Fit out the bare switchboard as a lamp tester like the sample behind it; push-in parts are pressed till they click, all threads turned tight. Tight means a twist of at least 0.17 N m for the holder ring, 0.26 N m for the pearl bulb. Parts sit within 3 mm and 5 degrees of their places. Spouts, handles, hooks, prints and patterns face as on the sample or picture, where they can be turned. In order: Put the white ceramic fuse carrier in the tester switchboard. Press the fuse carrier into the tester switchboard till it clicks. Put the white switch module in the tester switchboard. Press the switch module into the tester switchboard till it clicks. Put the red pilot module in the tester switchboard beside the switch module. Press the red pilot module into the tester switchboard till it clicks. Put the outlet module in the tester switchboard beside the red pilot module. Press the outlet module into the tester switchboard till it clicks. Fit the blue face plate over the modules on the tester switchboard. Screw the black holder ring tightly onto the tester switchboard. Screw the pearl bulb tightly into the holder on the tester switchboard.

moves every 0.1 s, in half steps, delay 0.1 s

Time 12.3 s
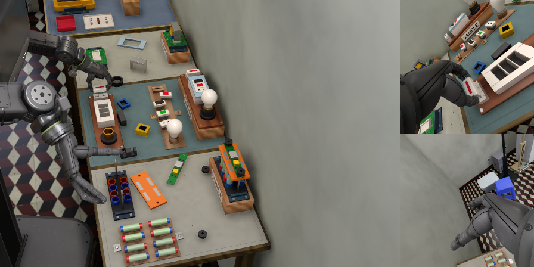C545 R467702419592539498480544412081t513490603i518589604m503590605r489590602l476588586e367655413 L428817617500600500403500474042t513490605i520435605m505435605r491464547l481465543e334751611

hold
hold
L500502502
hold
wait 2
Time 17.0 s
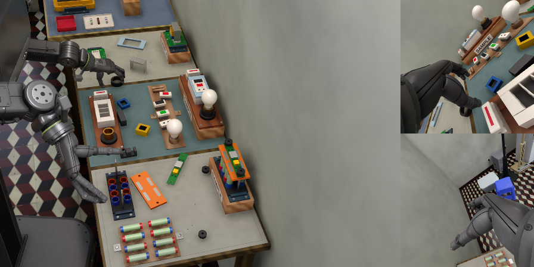C545 R467702419592539498480544412081t513490603i518589604m503590605r489590602l476588586e367655413 L441810618523596515406526477058t514496605i520425606m505426605r491466555l482467550e335757600

L622486477492490490500e603564488
L627496479492490492500e613556500
L630498477492490492500e617550497
L623508480491490494500e617540491
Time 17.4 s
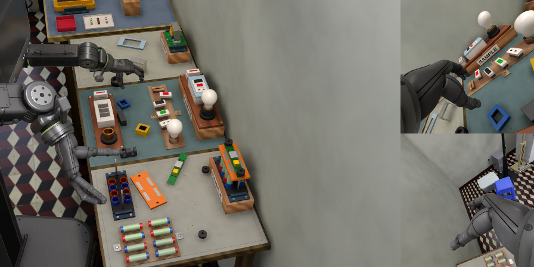C545 R467702419592539498480544412081t513490603i518589604m503590605r489590602l476588586e367655413 L460808615526596512409529470058t513496605i520425606m505426605r491466555l482467550e350767599

L611522479490490498500e613530496
L590536483491492504500e598518503
L564544489492494507500e577510504
L538538494494496507500
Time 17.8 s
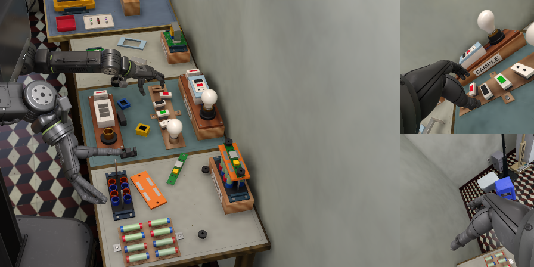C545 R467702419592539498480544412081t513490603i518589604m503590605r489590602l476588586e367655413 L478812611526596509411527464058t513496605i520425606m505426605r491466555l482467550e369772599

L519524498
L506510501500500502500
hold
hold
